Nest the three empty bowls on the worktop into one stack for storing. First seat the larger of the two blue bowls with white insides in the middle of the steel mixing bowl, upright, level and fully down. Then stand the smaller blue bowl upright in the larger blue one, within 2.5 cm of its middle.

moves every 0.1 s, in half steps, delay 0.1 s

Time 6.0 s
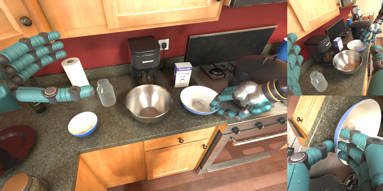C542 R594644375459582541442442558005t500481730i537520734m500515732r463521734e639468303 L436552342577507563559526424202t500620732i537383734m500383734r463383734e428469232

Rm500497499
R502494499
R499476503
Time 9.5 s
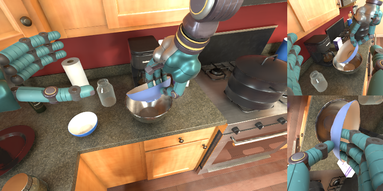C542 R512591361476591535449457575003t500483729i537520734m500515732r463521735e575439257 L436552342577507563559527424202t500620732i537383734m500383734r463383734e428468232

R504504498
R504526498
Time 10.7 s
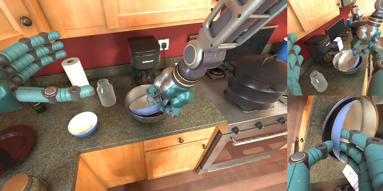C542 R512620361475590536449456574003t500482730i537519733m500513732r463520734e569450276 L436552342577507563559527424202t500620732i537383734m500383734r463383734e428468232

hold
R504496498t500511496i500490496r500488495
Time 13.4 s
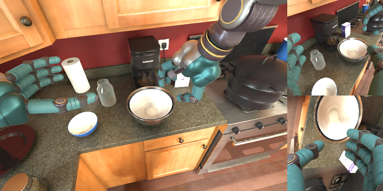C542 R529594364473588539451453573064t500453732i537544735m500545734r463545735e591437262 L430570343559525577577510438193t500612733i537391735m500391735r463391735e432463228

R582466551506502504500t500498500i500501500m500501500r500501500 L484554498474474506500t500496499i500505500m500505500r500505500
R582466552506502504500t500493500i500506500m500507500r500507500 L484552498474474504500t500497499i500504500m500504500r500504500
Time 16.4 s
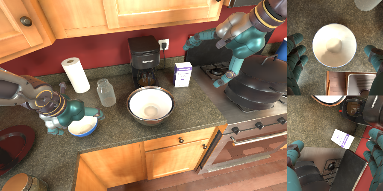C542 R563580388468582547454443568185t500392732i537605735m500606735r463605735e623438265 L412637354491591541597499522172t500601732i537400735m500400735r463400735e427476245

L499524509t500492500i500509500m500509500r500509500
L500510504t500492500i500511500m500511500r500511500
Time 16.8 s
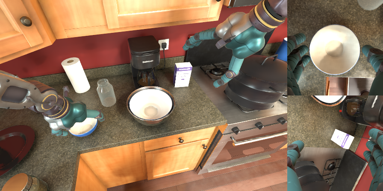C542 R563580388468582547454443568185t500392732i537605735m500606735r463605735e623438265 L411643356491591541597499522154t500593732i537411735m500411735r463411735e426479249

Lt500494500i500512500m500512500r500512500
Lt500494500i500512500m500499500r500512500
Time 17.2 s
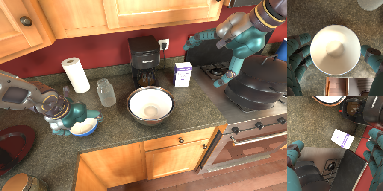C542 R564580388468582547454443568185t500392732i537605735m500606735r463605735e623438265 L411643356491591541597500522143t500589732i537423735m500418735r463422735e427479249

Lt500487501i500503500m500511500r500506500
Lt500480501i500508500m500512500r500510500
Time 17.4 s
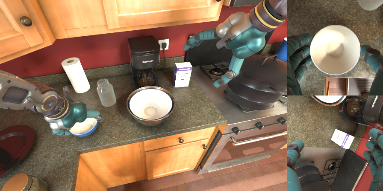C542 R564580388468582547454443568185t500392732i537605735m500606735r463605735e623438265 L411643356491591541597500522144t500589732i537422735m500418734r463421735e427479249

Lm500512501
Lt500477500i500511500m500519500r500516500
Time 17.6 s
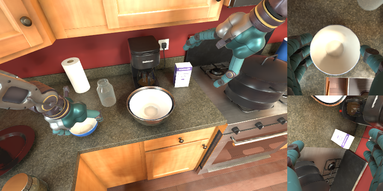C542 R564580388468582547454443568185t500392732i537605735m500606735r463605735e623438265 L411643356491591541597499522141t500587732i537427735m500417734r463422734e427479249

Lm500520500
Lt500477500
Li500506500m500520500
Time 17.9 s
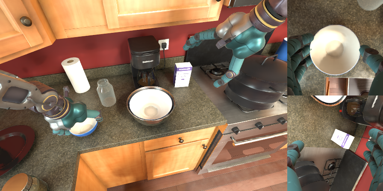C542 R564580388468582547454443568185t500392732i537605735m500606735r463605735e623438265 L411643356491591541597500522141t500586732i537430735m500418734r463422735e427478249

L506492498
hold
L503492497
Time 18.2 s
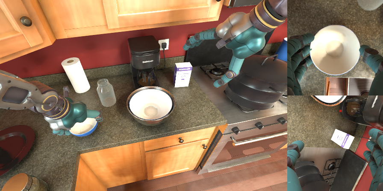C542 R563580388468582547454443568185t500392732i537605735m500606735r463605735e623438265 L411643356491591541597500522141t500586732i537431735m500418734r463422735e427478249

hold
hold
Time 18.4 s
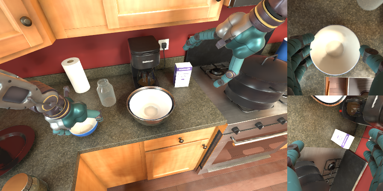C542 R564580388468582547454443568185t500392732i537605735m500606735r463605735e623438265 L411642356491591541597500523141t500586732i537431735m500418734r463422735e427478249

L506476500
L512456502
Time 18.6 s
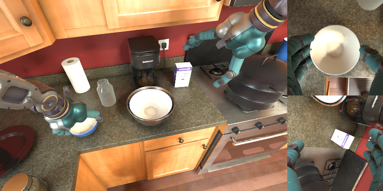C542 R563580388468582547454443568185t500392732i537605735m500606735r463605735e623438265 L411642356491591541597500523141t500586732i537431735m500418734r463422735e427477248

L526438504500502500500
L542428507
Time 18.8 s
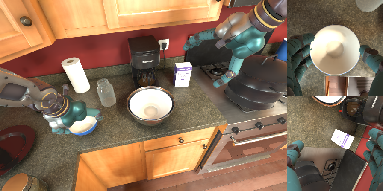C542 R563580388468582547454443568185t500392732i537605735m500606735r463605735e623438265 L412637356491591541597500523141t500586732i537431735m500418734r463422735e428474245

L554418510500504500500
L562410513
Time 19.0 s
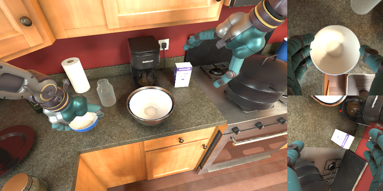C542 R563580388468582547454443568185t500392732i537605735m500606735r463605735e623438265 L417630357491590542598500522141t500586732i537431735m500418734r463422735e431470242

L570412517500504500500
L579420519
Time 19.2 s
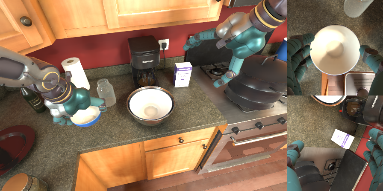C542 R564580388468582547454443568185t500392732i537605735m500606735r463605735e623438265 L423620359491590542598500521141t500586732i537431735m500418734r463422735e434465240

L589432521499506498500
L596446523499510498500
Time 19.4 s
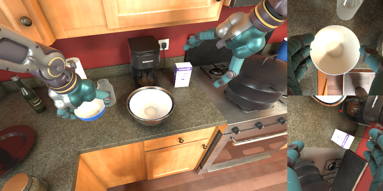C542 R564580388468582547454443568185t500392732i537605735m500606735r463605735e623438265 L431613361491590542598500520141t500586732i537431735m500418734r463422735e438462239

L601462525499512498500
L604474526500512500500
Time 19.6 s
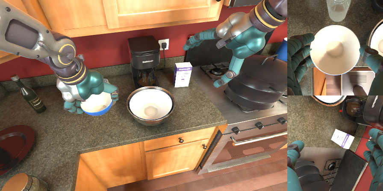C542 R564580388468582547454443568185t500392732i537605735m500606735r463605735e623438265 L439609363493590542599500517141t500586732i537431735m500418734r463422735e439461240

L606482525500510500500
L608486525499510498500
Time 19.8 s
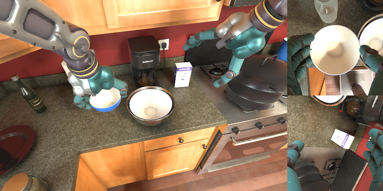C542 R564580388468582547454443568185t500392732i537605735m500606735r463605735e623438265 L453606367494591542599501512141t500586732i537431735m500418734r463422735e444459244

L607486523501512497500
L607486523501512497500
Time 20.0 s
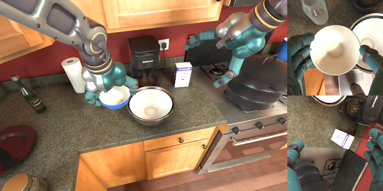C542 R564580388468582547454443568185t500392732i537605735m500606735r463605735e623438265 L464605370496591542600500509141t500586732i537431735m500418734r463422735e446460248

L607488523502512499500
L606490525502514499500
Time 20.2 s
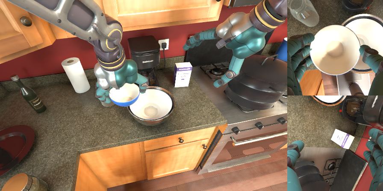C542 R564580388468582547454443568185t500392732i537605735m500606735r463605735e623438265 L472605372498591542600500506141t500586732i537431735m500418734r463422735e447460250

L602498522499510498500e529512553
L594504522499506498500e532514556
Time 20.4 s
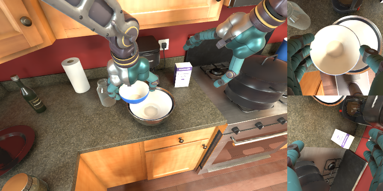C542 R564580388468582547454443568185t500392732i537605735m500606735r463605735e623438265 L486604375500591542600500500141t500586732i537431735m500418734r463422735e452461257

L576508516502504499500e526514548
L551508509502504499500
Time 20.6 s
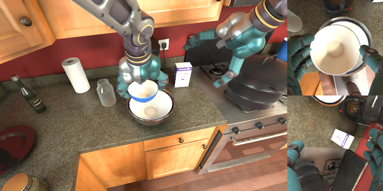C542 R564580388468582547454443568185t500392732i537605735m500606735r463605735e623438265 L496605378500591542600500499141t500586732i537431735m500418734r463422735e455462262

L524502501
hold
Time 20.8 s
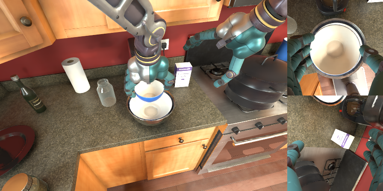C542 R564580388468582547454443568185t500392732i537605735m500606735r463605735e623438265 L501607379501591542600500498141t500586732i537431735m500418734r463422735e456462264

R498496496
hold
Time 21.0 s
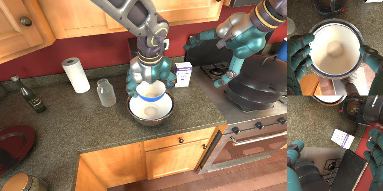C542 R564580388468582547454443568185t500392732i537605735m500606735r463605735e623438265 L501607379501591542600500497141t500586732i537431735m500418734r463422735e456462264

L499496498
R501496497
